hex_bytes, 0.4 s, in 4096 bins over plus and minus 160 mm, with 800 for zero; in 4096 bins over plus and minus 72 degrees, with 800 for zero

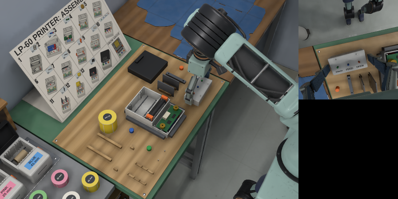R 176 1077 875, 0 100 0, -50 0 -87, 132. Base. Camera 1093, 0 79 61, 100 0 0

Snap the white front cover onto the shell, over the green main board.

7FF800804800800800442800800800
